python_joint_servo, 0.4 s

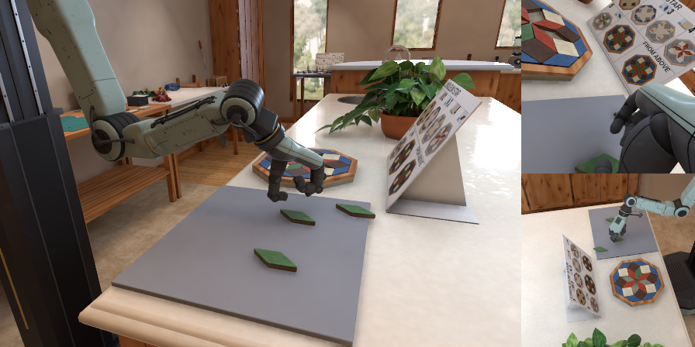R joints 13 13 99 26 -85 -42, 623 -21 964, 0 1 -100, 84 54 1, 25, tips 22 25 128, 22 87 131, 8 52 90, -13 48 80. Torso joints 772. Base. Camera 692 -722 1297, -20 91 -36, 98 20 -3
arm.servo_j([0.228, 0.231, 1.724, 0.452, -1.476, -0.726])
arm.gripper.move(0.025)
arm.move_thumb(0.022, 0.025, 0.128)
arm.move_index(0.022, 0.087, 0.131)
arm.move_middle(0.008, 0.052, 0.090)
arm.move_ring(-0.013, 0.048, 0.080)
torso.move(0.772)
base.move(0.000, 0.000, 0.000)

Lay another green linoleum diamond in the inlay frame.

arm.servo_j([0.280, 0.267, 1.661, 0.507, -1.508, -0.847])
arm.gripper.move(0.026)
arm.move_middle(0.008, 0.053, 0.090)
